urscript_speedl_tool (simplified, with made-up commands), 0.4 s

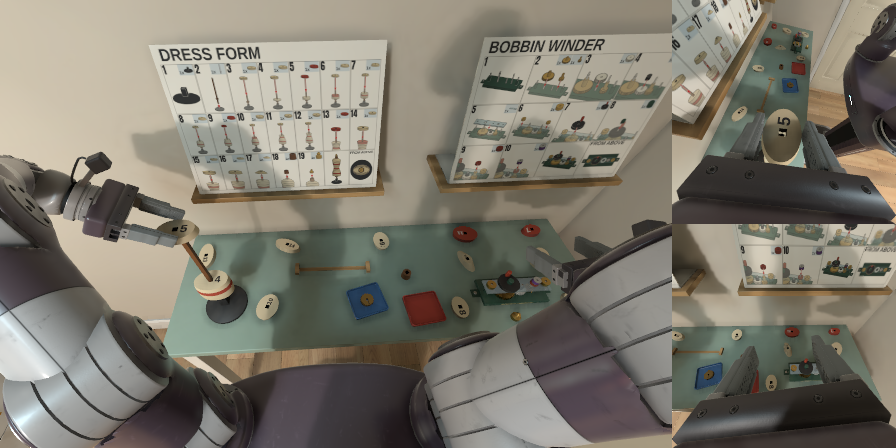R 395 427 288, -1 52 85, 98 -18 12, 75. L -313 432 345, 78 61 10, 11 1 -99, 53. Base. Camera 787, 0 77 63, 100 0 0

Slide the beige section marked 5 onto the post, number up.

right: speedl(in_tool([0.000, 0.000, 0.000, 0.00, 0.00, 0.00]), a=5)
right: rq_move(52)
left: speedl(in_tool([-0.016, 0.003, 0.013, 0.00, 0.00, 0.00]), a=5)
left: rq_move(124)
set_base([0.000, 0.000, 0.000])
